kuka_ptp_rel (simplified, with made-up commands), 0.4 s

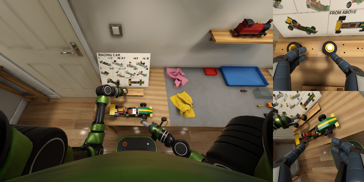R joints -41 -59 140 68 -13 88, 241 -68 991, 55 34 -76, -23 -81 -53, 69, tips 0 -44 145, 12 43 146, -12 42 146. L joints -4 -8 108 36 -77 75, 516 138 888, 51 5 -86, -10 -99 -11, 65, tips 0 41 146, 12 -40 147, -12 -40 146. Torso joints 697. Base. Head 0 62. Camera 95 -1 1684, 47 0 -88, 0 -100 0

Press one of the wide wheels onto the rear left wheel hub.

R: PTP_REL {A1 -0.05, A2 0.01, A3 0.00, A4 -0.12, A5 0.04, A6 0.13}
R: GRIP(69.6)
L: PTP_REL {A1 12.75, A2 -4.97, A3 -2.67, A4 13.44, A5 11.69, A6 -28.61}
L: GRIP(65.0)
